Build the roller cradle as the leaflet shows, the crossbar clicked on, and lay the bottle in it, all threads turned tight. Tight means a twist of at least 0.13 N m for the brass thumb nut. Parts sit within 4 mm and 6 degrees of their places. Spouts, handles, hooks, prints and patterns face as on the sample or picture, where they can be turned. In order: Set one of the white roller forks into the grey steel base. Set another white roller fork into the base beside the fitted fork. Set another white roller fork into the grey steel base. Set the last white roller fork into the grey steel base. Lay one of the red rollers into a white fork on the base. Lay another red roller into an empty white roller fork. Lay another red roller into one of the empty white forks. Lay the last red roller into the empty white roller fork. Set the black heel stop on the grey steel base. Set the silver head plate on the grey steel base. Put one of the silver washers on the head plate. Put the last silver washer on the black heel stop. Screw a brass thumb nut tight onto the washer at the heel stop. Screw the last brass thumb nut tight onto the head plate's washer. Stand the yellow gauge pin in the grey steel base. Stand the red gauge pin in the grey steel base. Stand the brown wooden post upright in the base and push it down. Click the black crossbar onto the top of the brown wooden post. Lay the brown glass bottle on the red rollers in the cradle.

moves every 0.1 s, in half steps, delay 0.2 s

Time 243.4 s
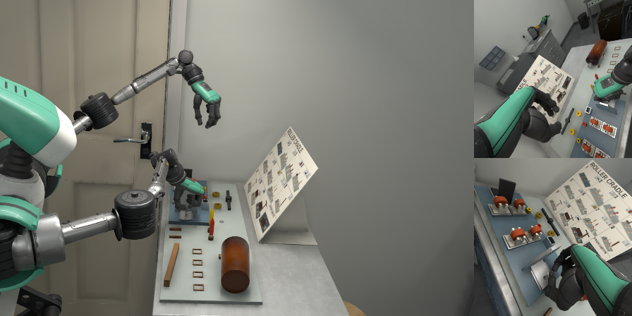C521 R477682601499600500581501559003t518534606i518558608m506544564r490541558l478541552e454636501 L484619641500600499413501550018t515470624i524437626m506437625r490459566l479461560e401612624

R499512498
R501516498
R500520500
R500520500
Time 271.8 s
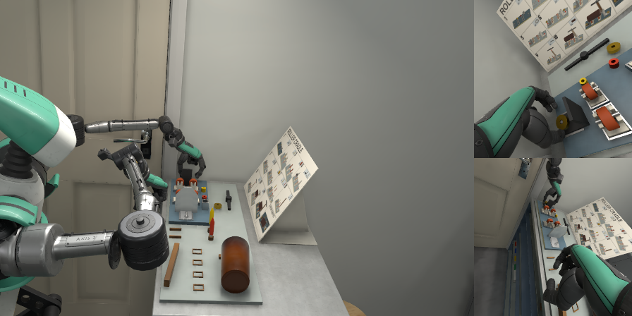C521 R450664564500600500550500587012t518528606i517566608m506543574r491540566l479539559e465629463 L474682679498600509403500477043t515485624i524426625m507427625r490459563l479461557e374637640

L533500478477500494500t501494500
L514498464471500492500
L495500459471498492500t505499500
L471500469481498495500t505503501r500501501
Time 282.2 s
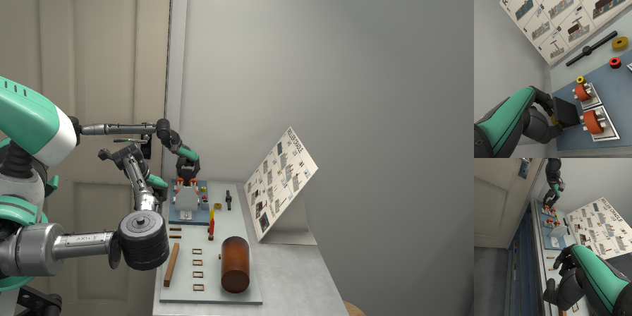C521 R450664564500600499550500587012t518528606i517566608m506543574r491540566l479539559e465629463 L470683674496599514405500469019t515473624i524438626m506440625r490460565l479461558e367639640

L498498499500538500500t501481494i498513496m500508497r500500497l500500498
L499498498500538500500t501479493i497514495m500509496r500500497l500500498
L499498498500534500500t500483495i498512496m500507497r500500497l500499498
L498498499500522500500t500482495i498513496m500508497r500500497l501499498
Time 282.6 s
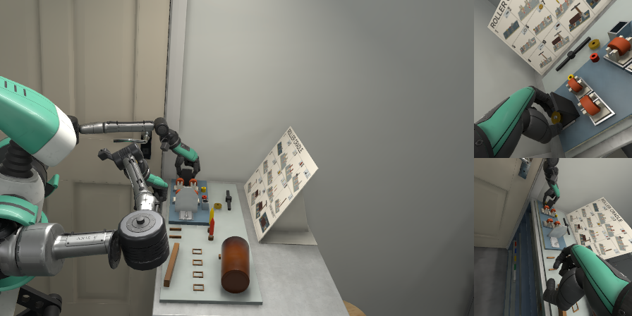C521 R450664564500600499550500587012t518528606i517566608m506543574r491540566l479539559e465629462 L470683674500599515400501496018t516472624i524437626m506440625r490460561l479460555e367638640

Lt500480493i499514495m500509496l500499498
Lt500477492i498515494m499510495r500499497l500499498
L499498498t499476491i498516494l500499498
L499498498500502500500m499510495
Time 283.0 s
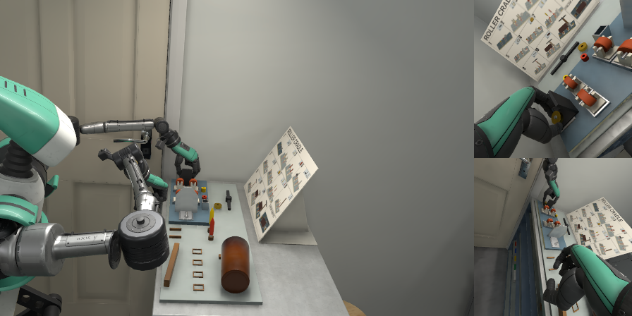C521 R450664564500600499550500587012t518528606i517566608m506543574r491540566l479539559e465629462 L470683674502599515400501505018t517472624i524437626m506440625r490460558l479459553e368639640

L499498498500512500500t500476492r499499499l500499499
L499498498500522500500
hold
L499498498500508500500t500476492r500498499
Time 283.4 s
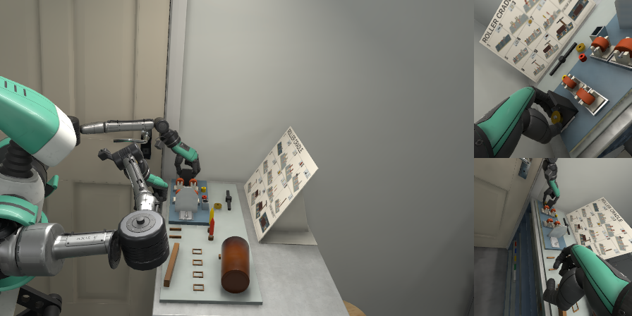C521 R450664564500600499550500587012t518528606i517566608m506543574r491540566l479539559e465629462 L470683674503599515401501513018t516472624i524437626m506440625r490459556l478458551e368639640

hold
hold
Lt499482494i498512496m500508497
L497498497t500494499i499504499m500503499
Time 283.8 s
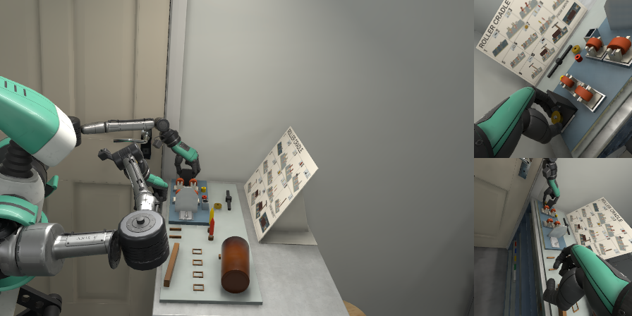C521 R450664564500600499550500587012t518528606i517566608m506543574r491540566l479539559e465629463 L470683674503599515401501516018t516472624i524437626m506440624r490457556l478458551e369639640

Lt500501500i500499500m500499500r500501500
L499498498500498500500t500501500i500499500
L499498498500486500500t500502500i500498500m500499500
L499498498500472500500t500502500i500498500m500498500
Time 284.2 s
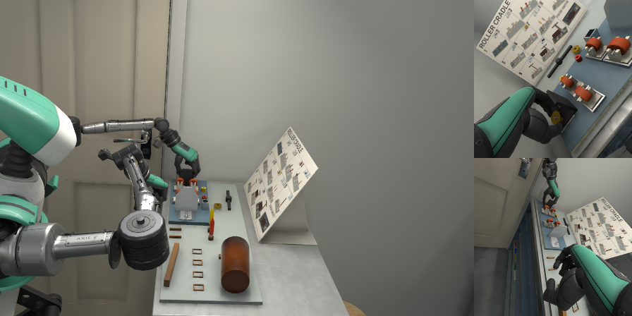C521 R450664564500600499550500587012t518528606i517566608m506543574r491540566l479539559e465629462 L470683674503599515401501516022t516474624i524435626m506439625r490458556l478458551e369639640

L501500498500464500500t500505500i500494500m500493500r500500502l500501501
L500500500500464500500i500494500m500490500r500500504l500500503
L500498500500464500500t499502500r500501503l500501504
L500498500500464500500m501497500r500501506l501502506
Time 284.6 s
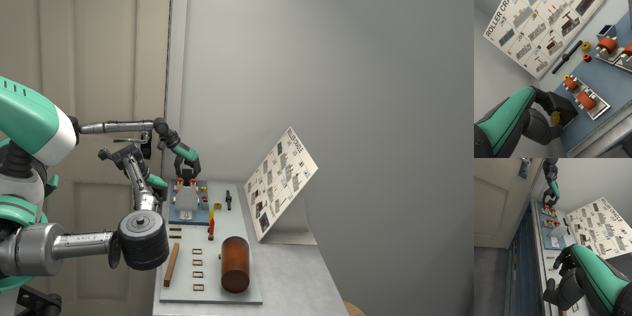C521 R450664564500600500550500587012t518528606i517566608m506543574r491540566l479539559e465629462 L470683674500599515400501493032t516478624i524430626m506432625r490458558l478458552e367639640

L500500500500464500500i499500499
L502500501500464500500l500501502
L502498501500464500500r500500502l500500502
L501498498500464500500r500500502
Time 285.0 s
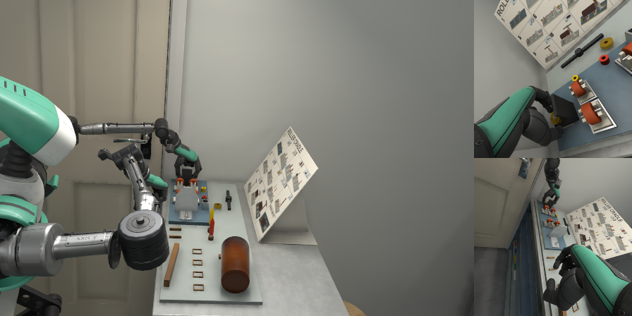C521 R450664564500600499550500587012t518528606i517566608m506543574r491540566l479539559e465629462 L470683674496599514405500467034t515478624i524429625m507429625r490459563l478460558e367639640

L501498498500464500500
L500500500502466501500l501501501e515490500
L500500500502478501500
hold
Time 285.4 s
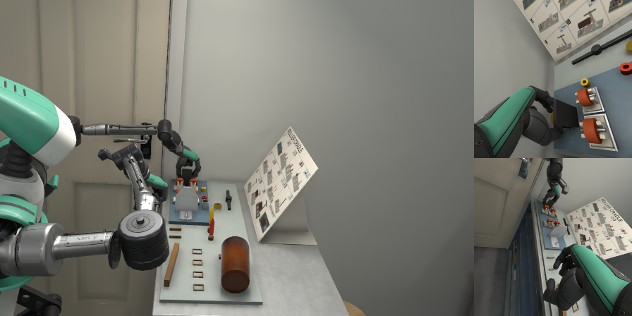C521 R450664564500600499550500587012t518528606i517566608m506543574r491540566l479539559e465629463 L470683674492599512417500444034t515478624i523429625m507429625r490459565l479460559e370638640

hold
hold
Lt500495500i500504500m500505500
hold
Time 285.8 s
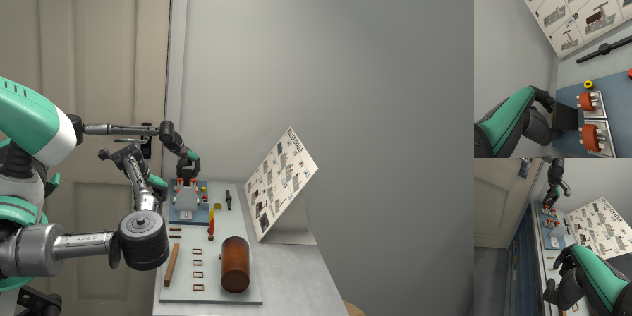C521 R450664564500600500550500587012t518528606i517566608m506543574r491540566l479539559e465629463 L470683674492599513419501441034t515478624i523429625m507429625r490459565l479461560e370637640

Lm500505500
Lt500496500i500504500m500505500
Lt500496500m500505500
Lt500501500i500504500m500505500
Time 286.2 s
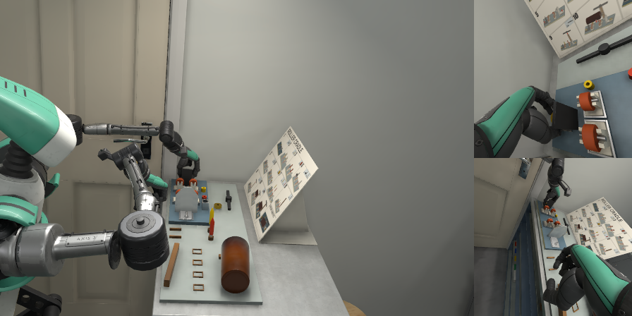C521 R450664564500600500550500587012t518528606i517566608m506543574r491540566l479539559e465629463 L470683674492599512419500441024t515473624i523433625m507435625r490459565l479461560e370637640

Lt500499499i500499500m500501499
Lt501489497i500504499m499505498r500500499l500500499
Lt502479494i499508498m499508496r500500497l500500497
Lt503474491i499511496m499512495l501500497
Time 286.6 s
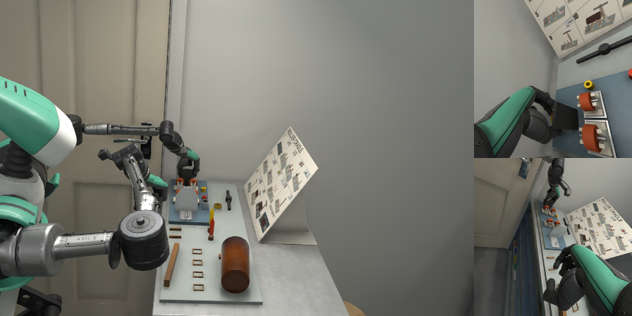C521 R450664564500600499550500587012t518528606i517566608m506543574r491540566l479539559e465629463 L470683674492599512419500441022t515472624i524435625m507437625r490459565l479461560e370637640

Li498511496r500500497
Li498512496r500500497l501499497
hold
Lr500500497l500500498
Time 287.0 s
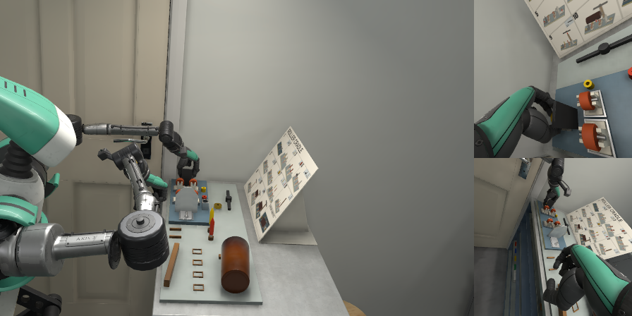C521 R450664564500600499550500587012t518528606i517566608m506543574r491540566l479539559e465629463 L470683674492599512419500441019t515470624i523436625m506438625r490459562l479461556e370637640

Lt502476491r500500497l500500498
hold
L502498501498508499500
L500498500500522500500r499499498l500499498
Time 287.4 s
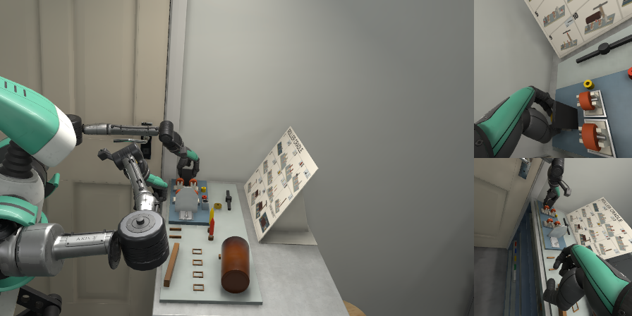C521 R450664564500600499550500587012t518528606i517566608m506543574r491540566l479539559e465629463 L470683674492599512419500441019t515470624i523436625m506438625r491460558l479460553e370637640

L500498500500534500500
L500498500500538500500
L500498500500538500500r500498499l500499499
L501498498500538500500
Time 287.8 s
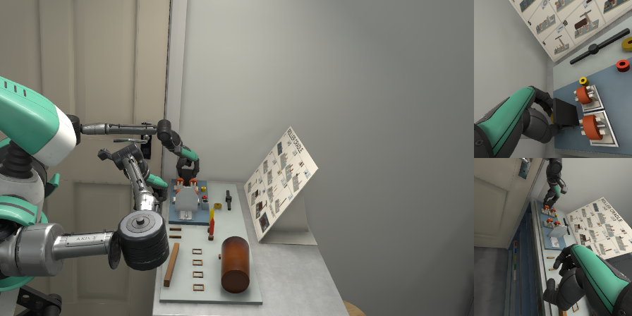C521 R450664564500600500550500587012t518528606i517566608m506543574r491540566l479539559e465629463 L470683674494599514409500459018t518470624i523435625m506439625r490459556l479459551e368638640

L501498498500538500500t497476492
L501498498500538500500
L501498498501538498500
L501498498501538498500
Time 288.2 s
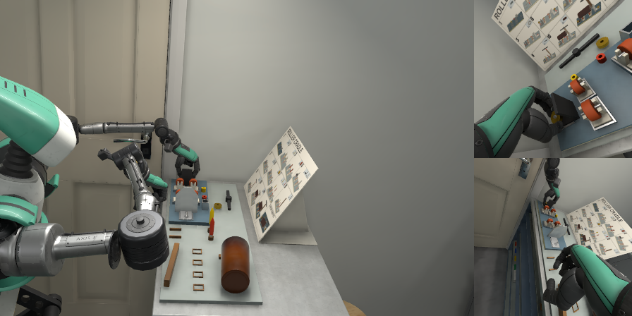C521 R450664565500600499550500587012t518528606i517566608m506543574r491540566l479539559e465629463 L470683674498599515401500485018t519470624i523435625m505439625r490457556l478459551e367638640

L501498498500530500500t495476491
L501498498500516500500
hold
L501498498500502500500t493477491
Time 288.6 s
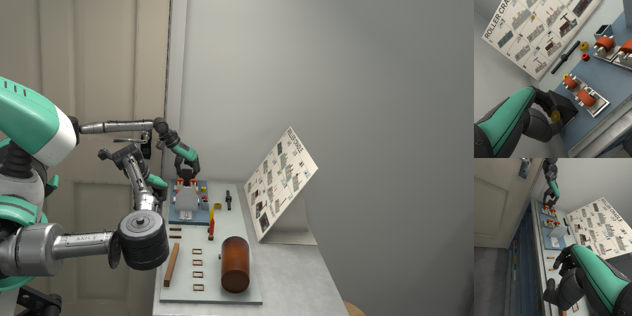C521 R450664565500600499550500587012t518528606i517566608m506543574r491540566l479539559e465629463 L470683674501599515400501505018t519470624i523435625m505439625r490457556l478459551e367639640

hold
hold
L501498496500512500500t492477491m501509496
L501498498500522500500
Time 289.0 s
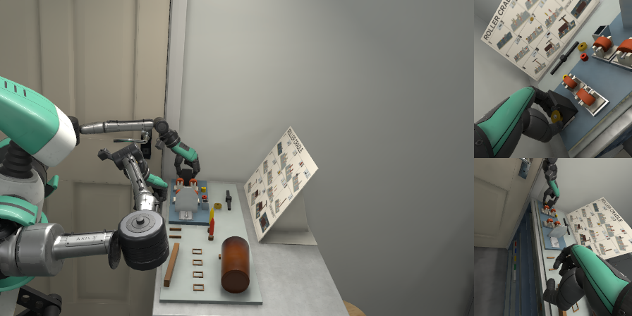C521 R450664564500600499550500587012t518528606i517566608m506543574r491540566l479539559e465629463 L470683674501599515400501505018t519470624i523435625m505439625r490457556l478459551e368639640

L501498498500518500500
Lt491477491
hold
L501498496500502500500
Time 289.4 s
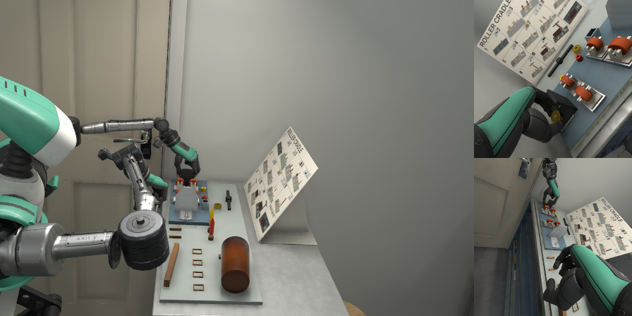C521 R450664564500600499550500587012t518528606i517566608m506543574r491540566l479539559e465629463 L470683674503599515401501515018t519470624i523435625m506439625r490457556l478459551e369639640

hold
Lt495483494i499510497m500507497
Lt497494498i500503499m500502499
Lt500501500i500499500m500499500
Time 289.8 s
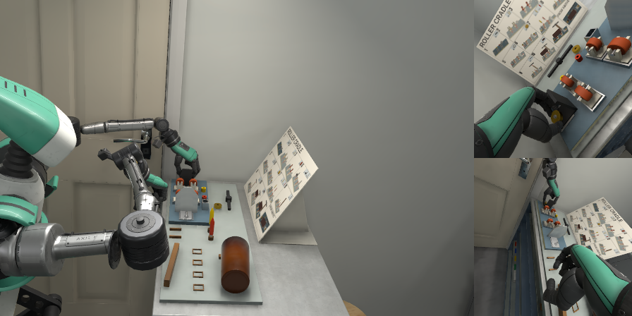C521 R450664565500600499550500587012t518528606i517566608m506543574r491540566l479539559e465629463 L470683674503599515401501515018t518470624i524435625m506439625r490457556l478459551e369639640

Lt500501500i500498500
Lt499501500i500498500m500498500
Lt499501500i500498500m500497500
L498500499t498505500i500494500m500493500r500501501l500501501
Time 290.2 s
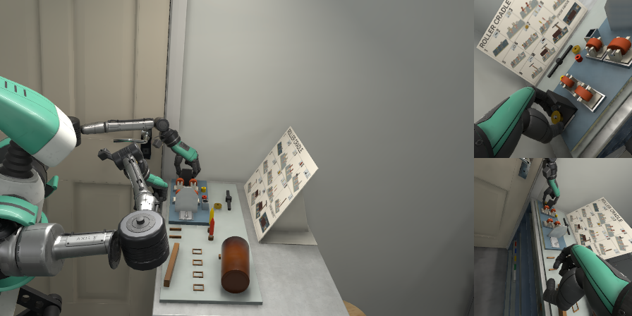C521 R450664564500600499550500587012t518528606i517566608m506543574r491540566l479539559e465629463 L470683674503599515401501516023t519473624i524433625m505437625r490457556l478459551e369639640

Lt497507500i500494500m501490500r500501502l501503503
Lt497506500i500497500m501493500r500502506l501502505
Lt498502500i500499500r500501504
hold
